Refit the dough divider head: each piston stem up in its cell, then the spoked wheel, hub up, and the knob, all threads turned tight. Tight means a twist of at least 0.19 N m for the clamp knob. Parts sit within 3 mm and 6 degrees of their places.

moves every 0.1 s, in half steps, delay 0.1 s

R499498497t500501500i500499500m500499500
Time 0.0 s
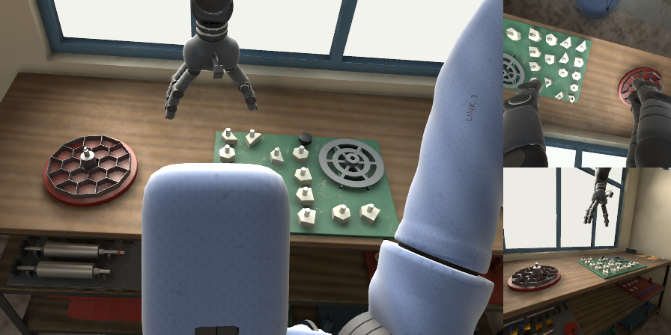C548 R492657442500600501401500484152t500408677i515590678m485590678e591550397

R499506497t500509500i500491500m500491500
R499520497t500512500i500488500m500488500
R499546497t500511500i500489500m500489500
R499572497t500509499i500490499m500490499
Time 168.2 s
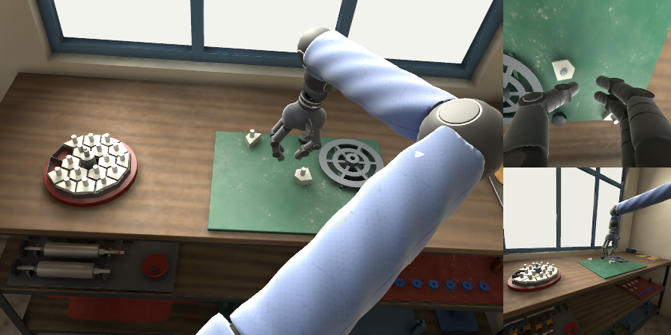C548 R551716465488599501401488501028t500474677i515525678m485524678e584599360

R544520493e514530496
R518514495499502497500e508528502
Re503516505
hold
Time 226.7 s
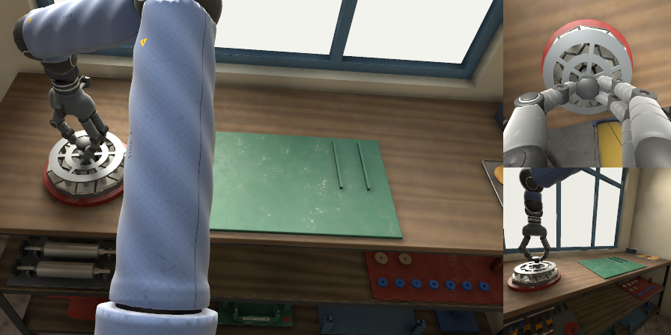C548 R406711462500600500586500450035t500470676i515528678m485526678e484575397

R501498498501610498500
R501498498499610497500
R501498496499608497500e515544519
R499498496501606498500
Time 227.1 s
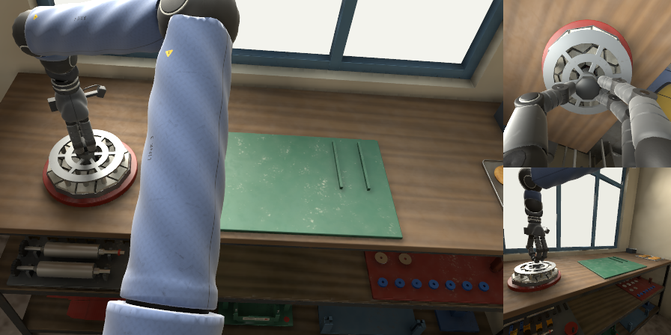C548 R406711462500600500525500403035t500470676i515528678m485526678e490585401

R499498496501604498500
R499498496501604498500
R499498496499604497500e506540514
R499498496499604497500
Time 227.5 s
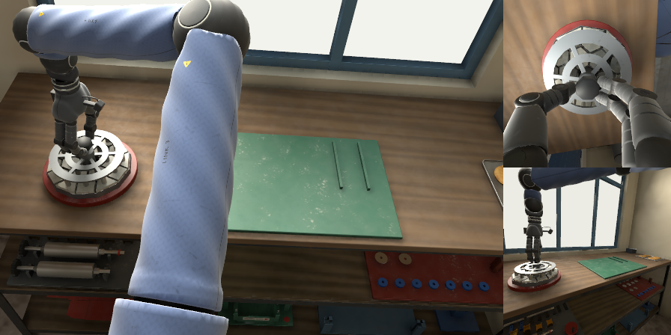C548 R407711462501600500451501413035t500470677i515528678m485527678e494593404

R497498495501604498500
R497498495501604498500e509540511
R497498495500604500500
R497498495500604500500
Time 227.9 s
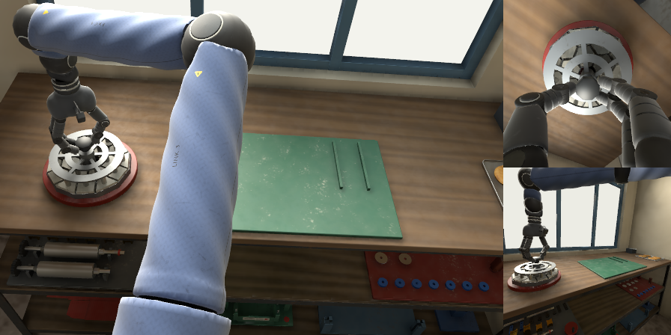C548 R407711462501600500405501470035t500470677i515528678m485527678e497600406

R497498495501604498500e503536509
R495498496501604498500
R495498496501602498500
R495498496500600500500e502530507
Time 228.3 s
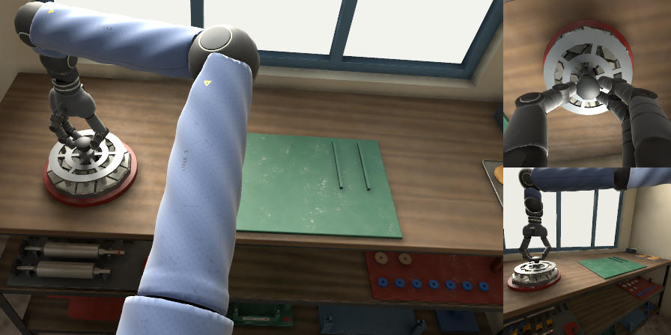C548 R407711462501600500410501544035t500470677i515528678m485527678e499607408

R496498499500596500500e497512503
R496498499501588498500e492494499
R496498499501558498500
hold
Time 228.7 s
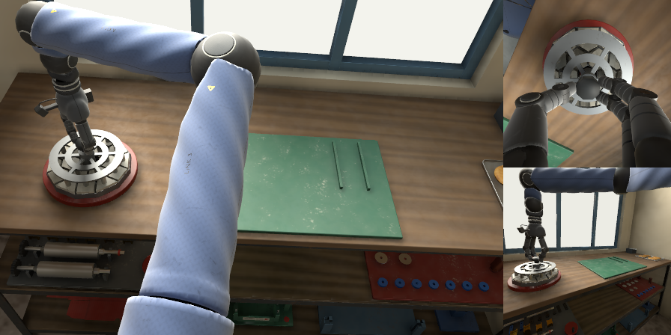C548 R407711462501600500456501590035t500470677i515528678m485527678e498607408

R496498499
hold
Rt500510497i500494498m500494498
R496498499500496500500t500504499i500498499m500498499e494490498
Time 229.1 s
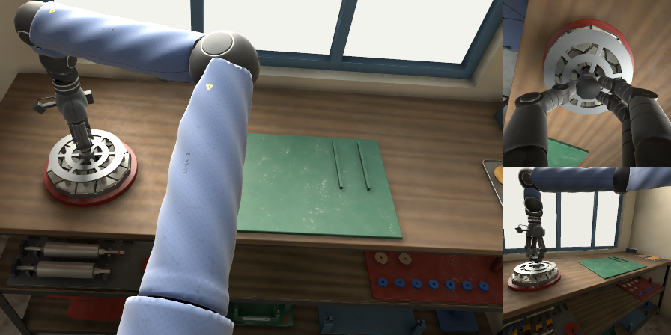C548 R407711462501600500460501591035t500470677i515528678m485527678e498607408

R496498499500492500500t500499500i500501500m500501500e493482496
R496498499500492500500t500498500i500502500m500502500e491480495
R496498499500492500500t500497500i500503500m500504500e493484496
R496498499500492500500t500496500i500504500m500504500e496496499
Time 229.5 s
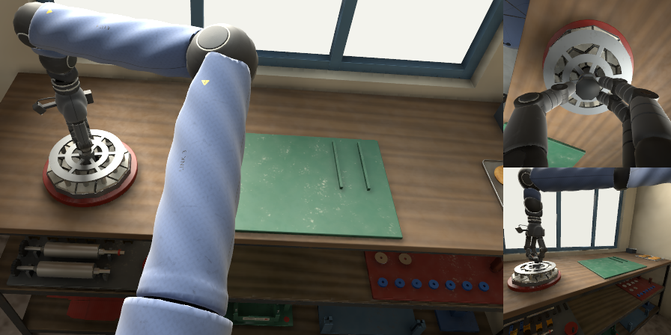C548 R407711462501600500455501589040t500467677i515530677m485529678e497603407

R499498497500486500500t500495499i500505500m500506500e501510503
R501498498500456500500t500496500
R499498497500422500500t500498500
R497496497499402502500m500502500e487472494
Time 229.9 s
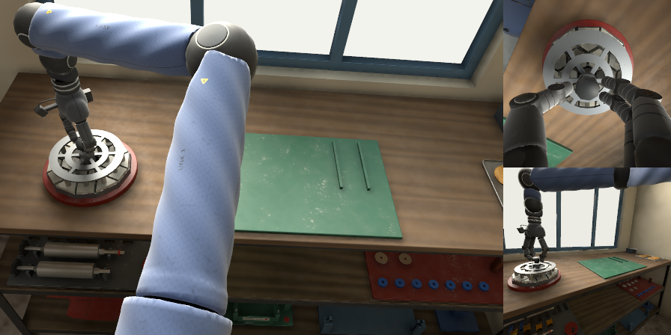C548 R407711462501600500430501572049t500463677i515534678m485534678e497602407

R497496497499396502500
R498494499500396500500
R498498499500396500500i500501500
R498498499500396500500e480468491
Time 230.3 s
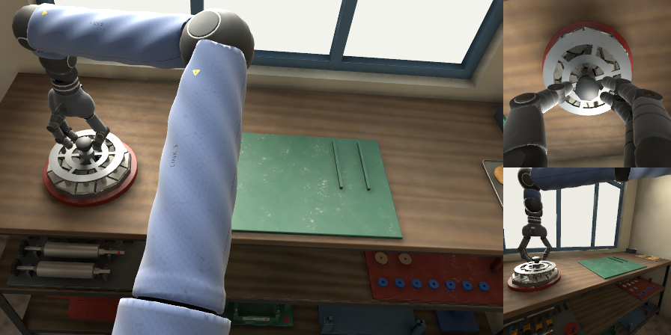C548 R407711462501600500400501504050t500463677i515535678m485535678e494595405

R499498497499398502500
R499496497497398501500e478464489
R499498497500396500500
R499496497500394500500
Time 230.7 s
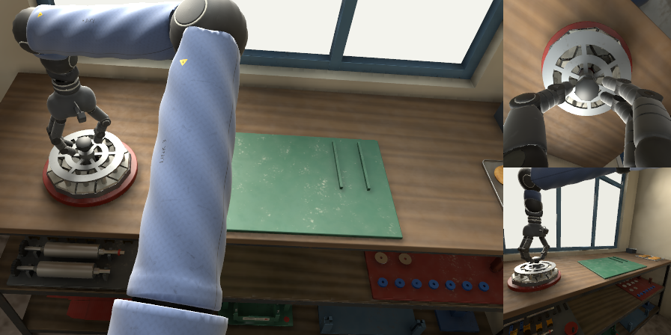C548 R407711462501600500424501435050t500463677i515535678m485535678e491586402

R499498497500392500500e475466486
R498496499499392502500
R499498497499392502500e469464484
R499498497499394502500
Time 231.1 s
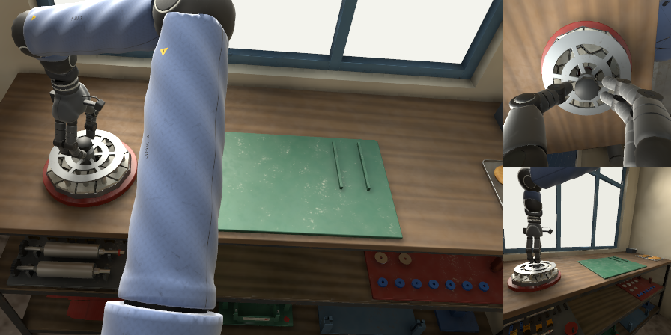C548 R407711462501600500492500400050t500463677i515535678m485535678e485578399

R497496497500392500500
R499496497500390500500e462464481
R499496497499388502500
R499498497499388502500
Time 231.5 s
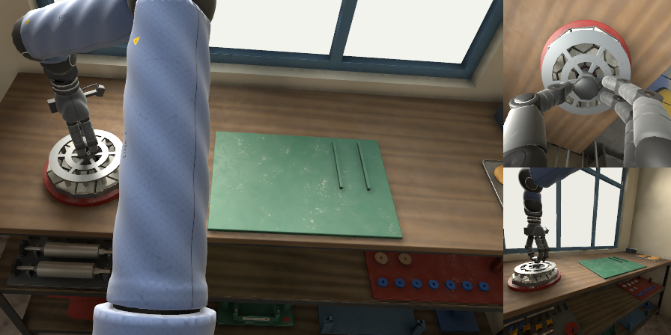C548 R407711462501600500566499425050t500463677i515536678m485535678e478569394

R501498498499388502500e455468477
R498498499499388502500
R499496497499388502500
R499498497499388502500
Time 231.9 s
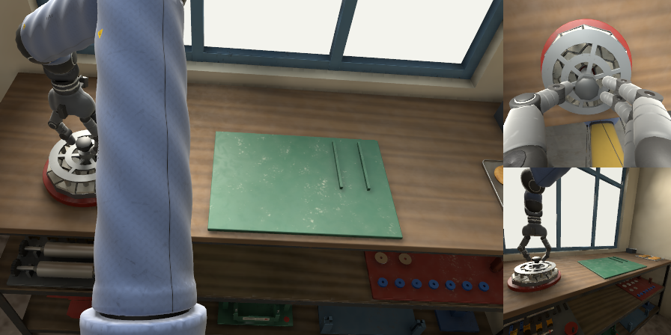C548 R407711462501600500600499497050t500463677i515536678m485535678e469562388

R498496499499388502500
R498498499500420500500
R499496497500464500500
hold
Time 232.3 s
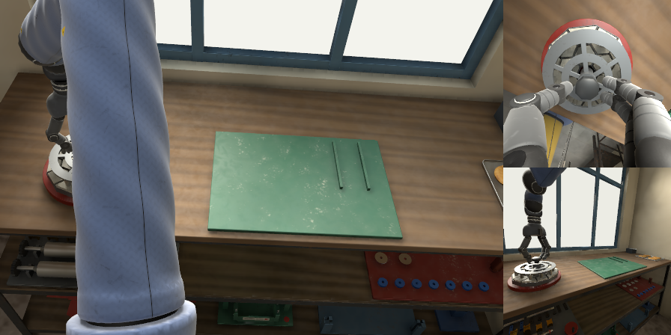C548 R407711462501600500586499551050t500463677i515536678m485535678e462558385

hold
hold
hold
R497498497500504500500t500505500i500496500m500496500
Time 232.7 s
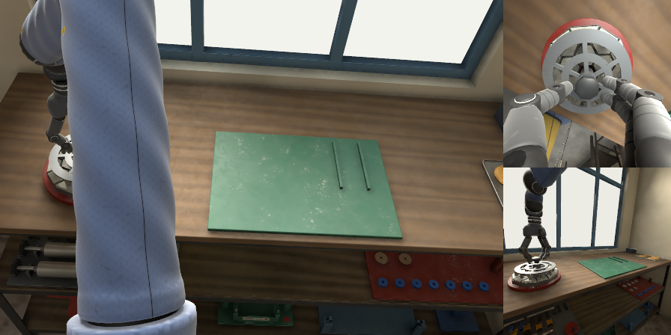C548 R407711462501600500586499551050t500463677i515536678m485535678e462558385

R498498499500506500500e509514511
R498498499500508500500t500505500m500496500e516516516
R498498499500506500500t500505500i500496500m500496500e516516516
R499498497500506500500t500499500i500496501m500496501e504510508
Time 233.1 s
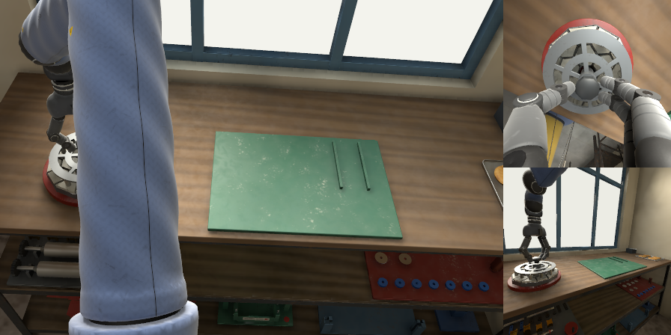C548 R407711462501600499588500547041t500468677i515532678m485531678e465559386

Rt500499500m500496501e493506502
R499496497501504498500i500496500m500495500
R498496499501504498500i500495500m500494500
R498498499500506500500i500499500m500494500
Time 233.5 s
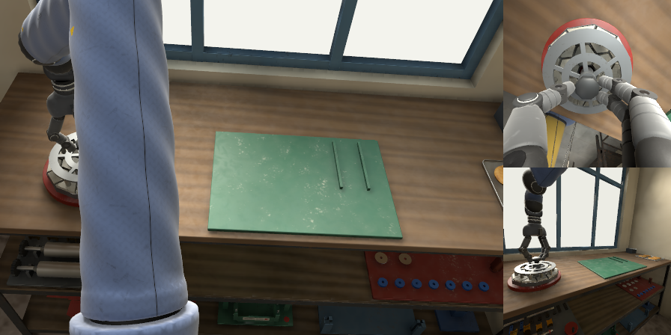C548 R407711462501600500590499544038t500466677i515528678m485527678e464559386

R499498497500508500500t500503499i500498499m500498499
R497498497502518501500t500508498i500495498m500496498
R497498497502536501500t500510498i500494498m500495498
R496498499501568498500m500494498
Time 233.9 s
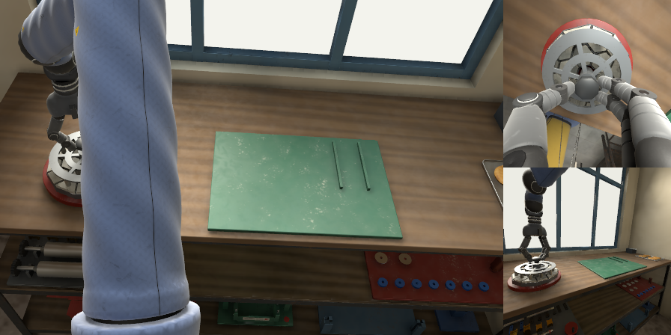C548 R407711462501600500595499531036t500468676i515527678m485526678e467560387

R498498499501598498500t500508498i500493498m500493498
R498498499501612498500t500508498i500492498m500492498e543540530
R499498497501614498500t500509498i500491498
R498498499501612498500t500511497i500490498m500491498
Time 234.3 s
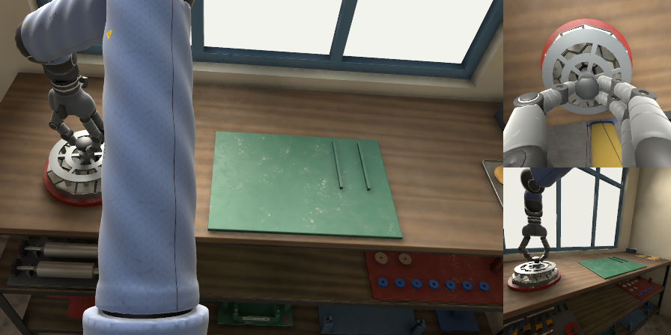C548 R406711462501600500591499458035t500469677i515527678m485525678e475567392

R498498499501612498500m500491497e536544526
R501498498501612498500
R499498497501610498500i500491497
R498498499501610498500
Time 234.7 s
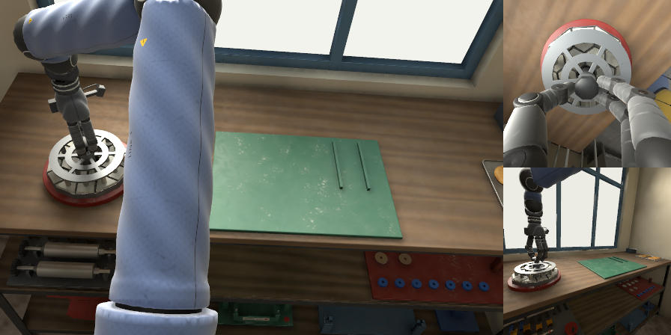C548 R406711462501600500532500405034t500468677i515526678m485525678e484575397

R501498498501608498500e520544521
R501498498501610498500
R501498498501610498500
R501496498501608498500e517546518
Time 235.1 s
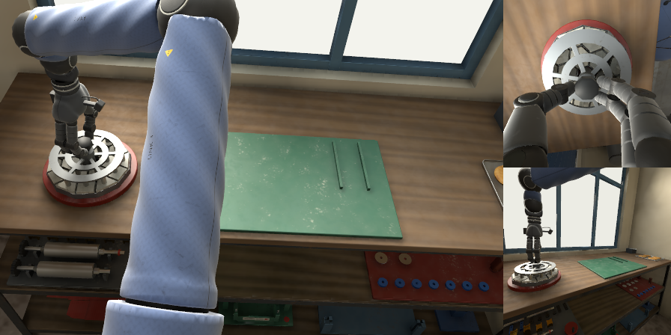C548 R406711462501600500454500411035t500469677i515526678m485525678e490584401

R499498497501606498500
R499498496501604498500
R499496496501604498500e510540514
R499498496501604498500
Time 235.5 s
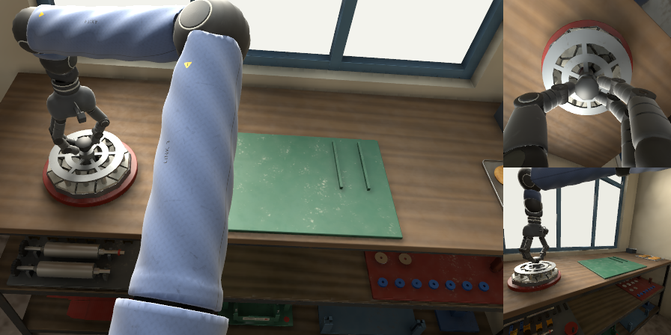C548 R407711462501600500406501467035t500469676i515527678m485525678e494593404

R499498496501606498500
R499496496500604500500e506540513
R499496496500604500500
R497498495501604498500
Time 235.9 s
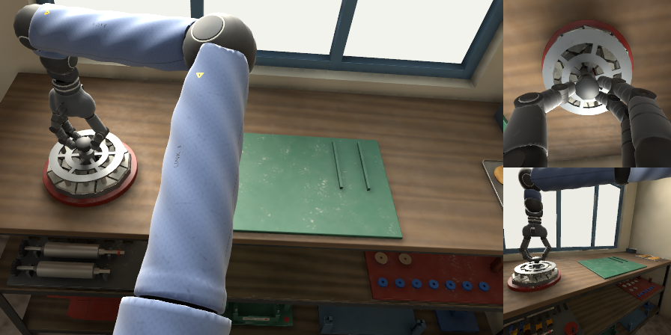C548 R407711462501600500409500541035t500469676i515527678m485525678e497600406

R497498497501604498500e499534510
R497498497501602498500
R497496497500578500500
R497496497500538500500
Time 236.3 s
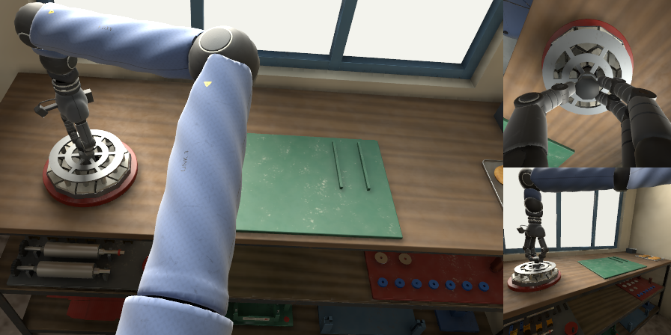C548 R407711462501600500456500590035t500469677i515527678m485525678e499606408

hold
hold
R497496497498496499500t500508497i500493498m500493498e490490499
R497496497498494499500t500503499i500498499m500498499e487480496
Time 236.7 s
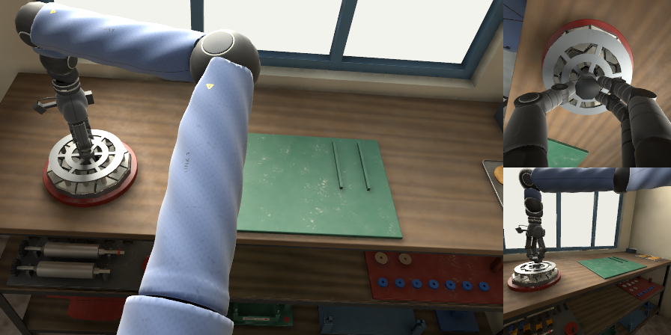C548 R407711462501600500459501591035t500469677i515527678m485525678e498606408

R497496497500492500500t500499500i500501500m500501500e489480496
R497496497500492500500t500498500i500502500m500502500e490484497
R497496497500492500500t500497500i500503500m500503500e494498500
R497498497500486500500t500496500i500504500m500504500e497510503
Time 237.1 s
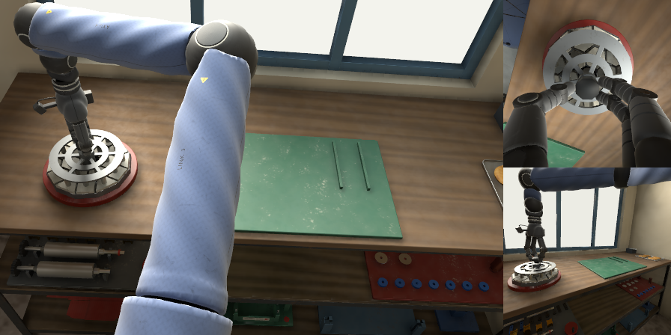C548 R407711462501600500455501589039t500467677i515529678m485528678e497602407

R499500497500452500500t500495500i500506500m500508500
R498498499500418500500t500497500m500508500
R498498499500400500500t500499500m500505500e487474494
R499496497499396502500
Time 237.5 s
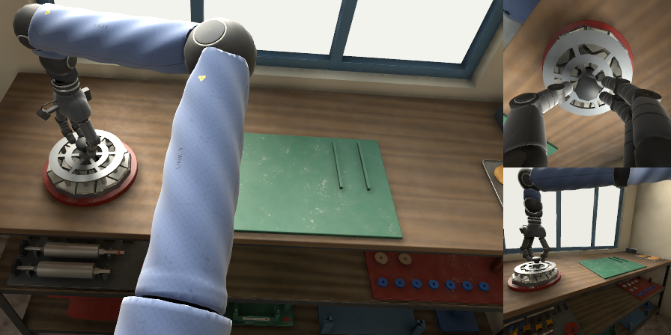C548 R407711462501600500417501556050t500463677i515535678m485536678e496599406

R499496497499396502500e486468491
R499498497500396500500
R498496499500396500500
R497498497500396500500e480468489
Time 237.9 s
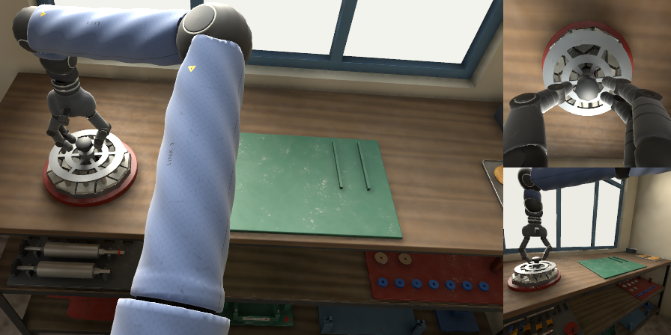C548 R407711462501600500401501484050t500463677i515535678m485536678e493592404

R499498497499396502500
R499496497497396501500e475464488
R498496499500394500500
R496496499500392500500
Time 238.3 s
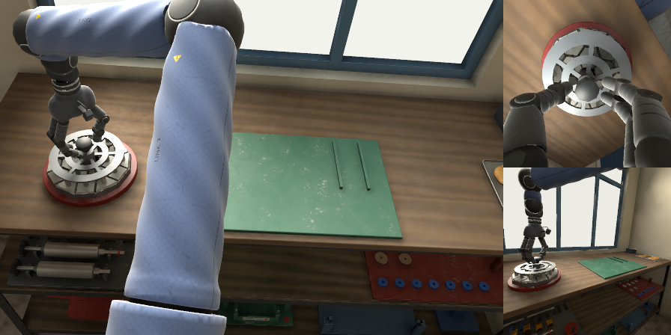C548 R407711462501600500440500420050t500463677i515535678m485536678e489583401

R499498497499392502500e471464485
R499496497499392502500
R499496497499392502500
R497498497499390502500
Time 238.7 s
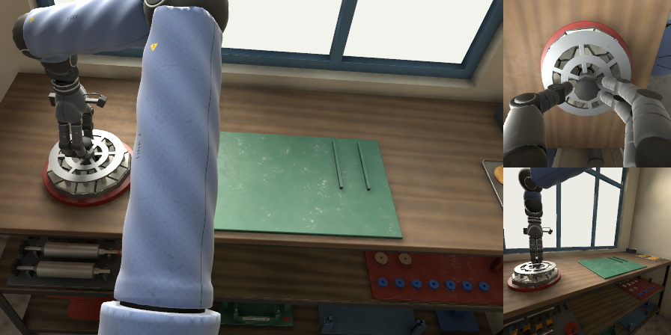C548 R407711462501600500514499401050t500463677i515535678m485536678e483575397

R498498499499388502500e461464479
R498498499500388500500
R499494497500388500500
R497496497499388502500
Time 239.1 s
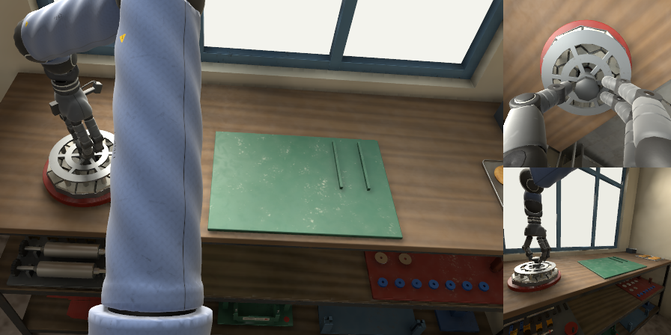C548 R407711462502600500582498442050t500463677i515535678m485536678e474566392

R499498497499386502500e455470477
R501498498499386502500
R499498497499392502500
R498496499499398502500
